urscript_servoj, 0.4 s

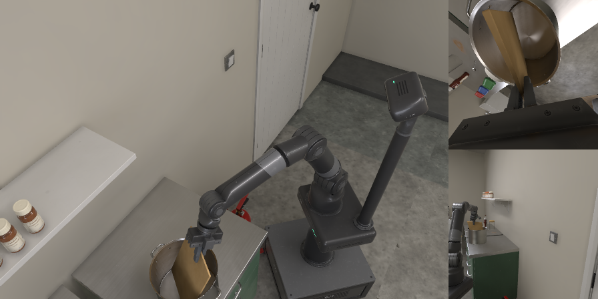R joints -28 25 -5 75 12 56 -83, 683 318 261, 33 29 -90, -91 -15 -38, 6. Camera 688 934 1453, -12 -67 -73, -98 20 -3
servoj([-0.4867, 0.4387, -0.0894, 1.3117, 0.2074, 0.9693, -1.4497])
rq_move(242)

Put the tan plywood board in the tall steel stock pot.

servoj([-0.5068, 0.4470, -0.1206, 1.3271, 0.2275, 0.9473, -1.4668])
rq_move(255)
